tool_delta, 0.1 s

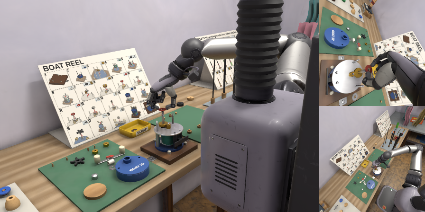R -8 304 782, 0 100 0, -100 0 7, 10, tips 15 23 91, 15 54 92, 6 37 57, -9 35 50. Base. Camera 429, -2 35 94, 100 5 0

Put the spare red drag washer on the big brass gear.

R500500507500500500497t500501499i500497499m500500500r500500500 B500500500
